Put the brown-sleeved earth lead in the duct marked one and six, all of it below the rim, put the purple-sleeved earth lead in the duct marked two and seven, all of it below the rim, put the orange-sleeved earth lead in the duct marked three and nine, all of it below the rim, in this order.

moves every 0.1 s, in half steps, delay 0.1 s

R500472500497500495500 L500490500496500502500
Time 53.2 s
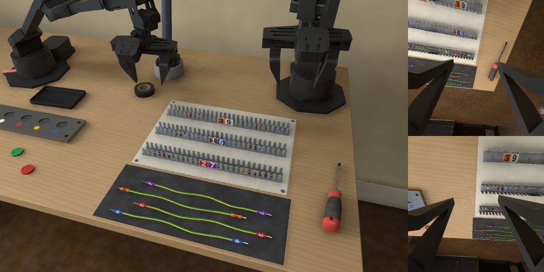C541 R463606425499600501598501481066 L545587387501600501598500481066

R499466498494498494500 L499494498496502502500
R497458495493494492500 L496502497497508499500
R494454489493486490500 L493512495497516499500
R491452484489480488500 L488520495496526497500
R489452479489472488500 L485528492496536497500
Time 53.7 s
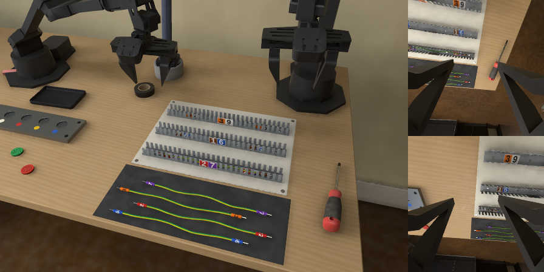C541 R462607424499600501599501488066 L544588386501600500597499475066

R489450476487466484500 L482532492495542498460
R491450475487462484500 L481532490495546498460
R491452475487460484460 L479532491495546498460
R491454475490460485500 L480532493495548498465
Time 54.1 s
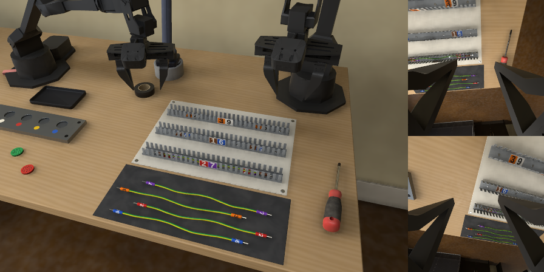C541 R461609420502600499600498508062 L541593385502600497588497453047

R491454475490460485500 L482534492495548498500
R490454473488462486500 L482534492492548498500
R490454473487462484500 L481534490492548498500
R491452475487460484500 L481534490493548499500
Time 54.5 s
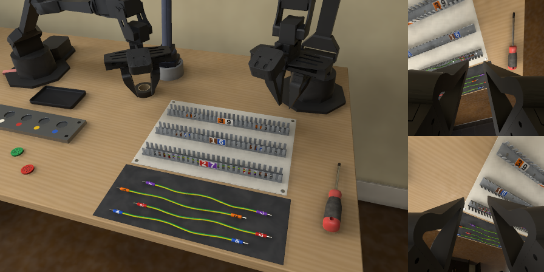C541 R460611417505600498595496530026 L539599384502600494573495432021

R490452473487460484500 L481532490495548498500
R490454473487460484500 L481532490495546498500
R490454473488462486500 L479530491495546498500
R490464473488462486500 L480532493495546498500
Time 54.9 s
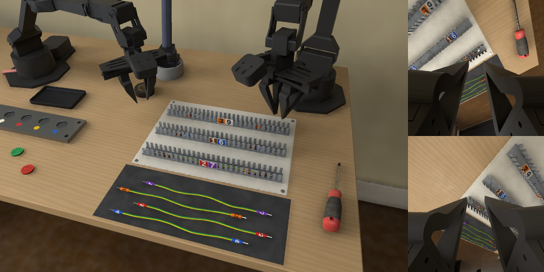C541 R459613413509600497585494553026 L535604382500600491550492414021

R490478473490460490500 L482532492494548497500
R492488473493460490500 L482532492492548498500
R494492472493460490500 L479532491493548499500
R495494471493462490500 L477532492493548499500
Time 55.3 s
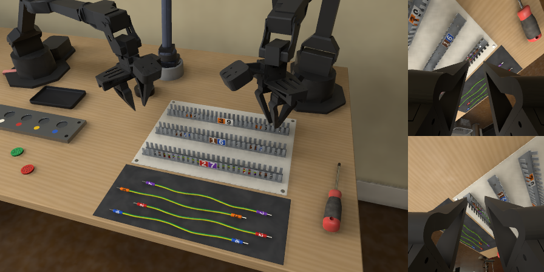C541 R457614410512599498572493569026 L533609381499599488529489405021

R496496468493462490500 L476532493496546500500
R497498470493460490500 L477532494496546500500
R498498467493460490500 L476532493496546500500
R500494466492460489500 L477532492496546500500
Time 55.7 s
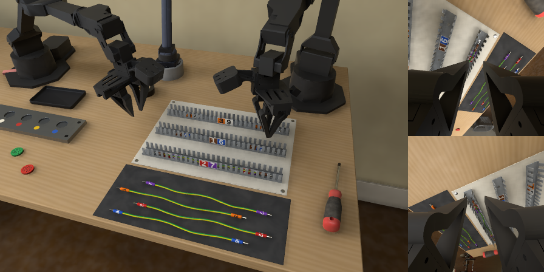C541 R456616406516599498555492583026 L530614380496599486504487401021

R498494467490462490500 L477532492495546498500
R495504471493464490500 L480536493493544499500
R494516476494466494500 L481542494494542501500
R493534483497474495500 L485550497496534500500
